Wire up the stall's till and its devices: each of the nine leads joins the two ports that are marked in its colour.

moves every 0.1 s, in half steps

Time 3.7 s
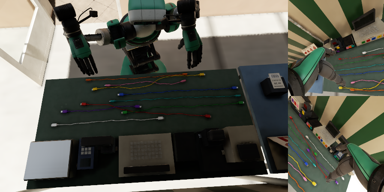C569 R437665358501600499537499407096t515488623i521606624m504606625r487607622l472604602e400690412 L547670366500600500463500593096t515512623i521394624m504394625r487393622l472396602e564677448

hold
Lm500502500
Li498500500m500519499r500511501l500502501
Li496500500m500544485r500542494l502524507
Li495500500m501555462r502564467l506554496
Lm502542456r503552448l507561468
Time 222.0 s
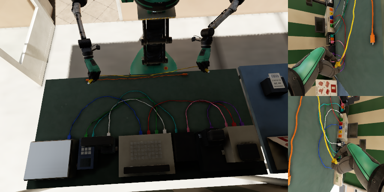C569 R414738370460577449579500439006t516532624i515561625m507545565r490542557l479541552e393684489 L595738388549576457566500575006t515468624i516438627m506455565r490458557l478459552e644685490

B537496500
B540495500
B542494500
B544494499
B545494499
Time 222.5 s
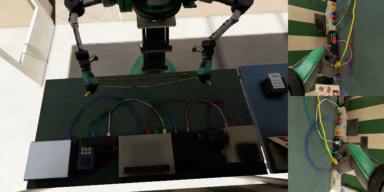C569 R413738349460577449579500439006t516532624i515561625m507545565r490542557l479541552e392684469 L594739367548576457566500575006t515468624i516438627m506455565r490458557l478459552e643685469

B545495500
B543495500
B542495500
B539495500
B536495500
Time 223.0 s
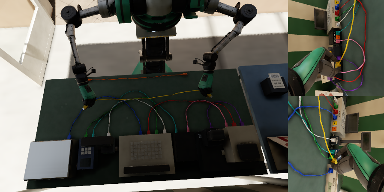C569 R412738329460577449579500439006t516532624i515561625m507545565r490542557l479541552e391684447 L593739347548577458566500575006t515468624i516438627m506455565r490458557l478459552e642685447

B531496500
B527496500
B522497500
B517498500
B510499500
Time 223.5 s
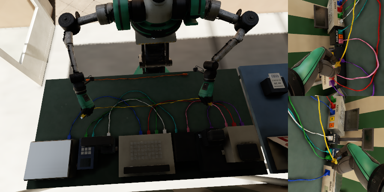C569 R411738316460577450579500439006t516532624i515561625m507545565r490542557l479541552e390684434 L592739334548577458566500575006t515468624i516438627m506455565r490458557l478459552e642685434

B504500500
hold
hold
hold
hold
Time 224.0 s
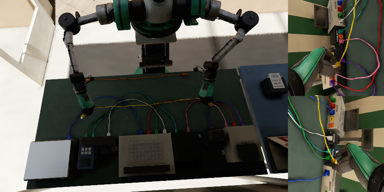C569 R411738315460577449579500439006t516532624i515561625m507545565r490542557l479541552e390684433 L592738333548576457566500575006t515468624i516438627m506455565r490458557l478459552e642685433

hold
hold
hold
Rt499506499
hold
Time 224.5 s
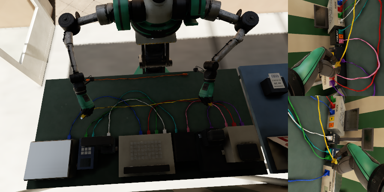C569 R411738315460577449579500439007t515532624i515561625m507545565r490542557l479541552e390684433 L592739333548576458566500575006t515468624i516438627m506455565r490458557l478459552e642685433

hold
hold
hold
hold
R523502500500494500500 L499494496500508500500
R547506499500486500500 L497490490500516500500
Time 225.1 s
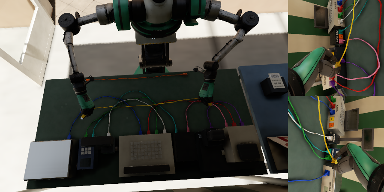C569 R411738315460577449579500439007t514531624i515561625m507545565r490542557l479541552e391685433 L592739333548577457566500575006t515468624i516438627m506455565r490458557l478459552e642685433

R573508496500478500500t501507498i501494499 L498484484500524500500
R588510495500472500500 L498482478500530503500
R600512495500470500500 L497478477500534503500
R600512495500470500500 L496478475500534503500t502491498i501510497
R600512495499470498500 L496478475500534503500t502490497i501512496
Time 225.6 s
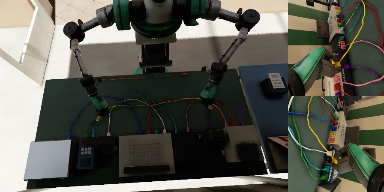C569 R435741314473576441591501459006t515532624i516562626m507545565r490542557l479541552e394697427 L591734327534577446584501555006t515468624i516438627m506455565r490458557l478459552e642682434

R599512494500468497500 L496480472500534503500t502488497i501513496m500500499l500500499
R599512494502468499500 L496482472498534501500t502487496i502514496m500500498r500499499
R599512494500470500500 L496484472500534500500t501485495i502515495
R599514494499470498500i501493498 L498486471501536502500t502484495i503516495
R598514492499470498500 L498488468500536503500t501486496i502514495r500500499l500499500
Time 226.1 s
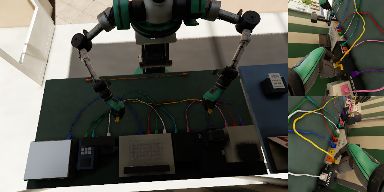C569 R461744312490576436599500485006t515532624i516562626m507545565r490542557l479541552e403709418 L589729320516577439596502528005t516467624i515439626m506455563r490457557l478459551e641682429

R593520483500470500500i501492497 L498494468500534503500i503516495
R585526472500470500500i501493498 L500500467498532501500t501485495
R557530463500478500500t502507498 L500510467498524501500t500486496i502514496
R529530462500488500500t502509498i501492498m500500499 L500516467498514501500t500491497i501510497e481510466
R509518475t502510497i501490497r500501499l500501499 L500512480t501492498i501508497
